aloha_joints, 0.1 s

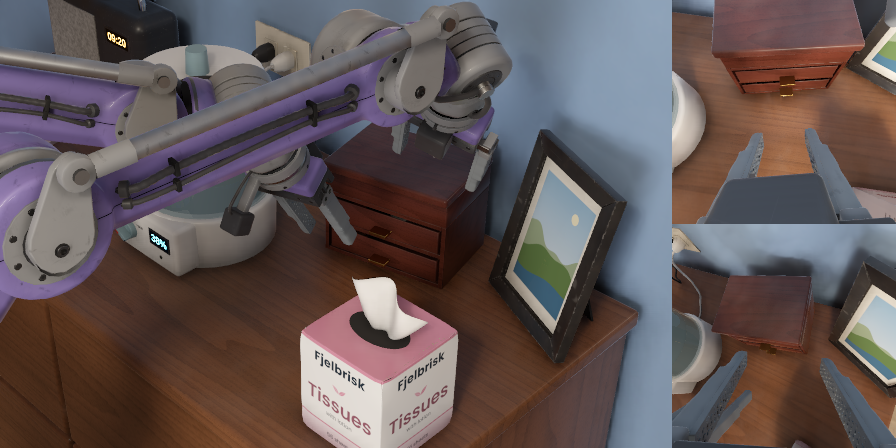R joints 8 35 78 33 63 146, 690 -164 209, 41 42 -81, 34 -89 -30, 79. L joints -28 28 100 -24 57 49, 610 -74 116, 53 6 -85, 22 -97 7, 44. Torso joints 286. Camera -136 -830 823, 59 59 -55, 71 -71 0
[-0.480, 0.481, 1.746, -0.424, 0.999, 0.855, 0.56, 0.146, 0.616, 1.357, 0.583, 1.104, 2.549, 0.99, 0.286]

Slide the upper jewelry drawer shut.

done
